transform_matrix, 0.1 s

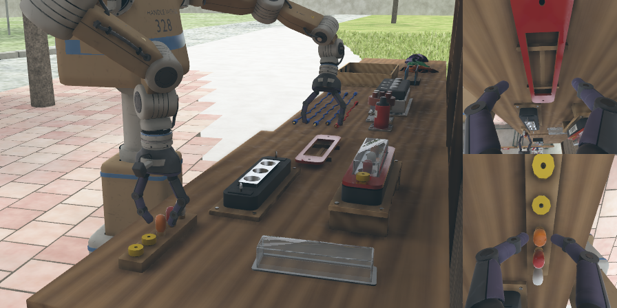R 203 -424 56, 0 0 -100, -99 15 0, 33, tips 0 -25 146, 0 25 146. L 480 349 98, -6 -40 -91, 99 -15 0, 98, tips 0 58 146, 0 -57 147. Base. Camera 546 -1359 476, -20 94 -28, 98 21 0
right matrix: -0.152 -0.988 0.000 0.203 -0.988 0.152 0.003 -0.424 -0.003 0.000 -1.000 0.056; gripper: 0.033; thumb: 0.000 -0.025 0.146; index: 0.000 0.025 0.146
left matrix: 0.139 0.988 -0.061 0.480 0.904 -0.152 -0.399 0.349 -0.404 0.000 -0.915 0.098; gripper: 0.098; thumb: 0.000 0.058 0.146; index: 0.000 -0.057 0.147
base: 0.000 0.000 0.000

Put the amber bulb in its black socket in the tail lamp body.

right matrix: -0.152 -0.988 0.001 0.203 -0.988 0.152 0.004 -0.424 -0.004 -0.001 -1.000 0.056; gripper: 0.011; thumb: 0.000 -0.014 0.146; index: 0.000 0.013 0.146
left matrix: 0.139 0.988 -0.062 0.480 0.904 -0.152 -0.399 0.349 -0.404 0.000 -0.915 0.098; thumb: 0.000 0.057 0.147
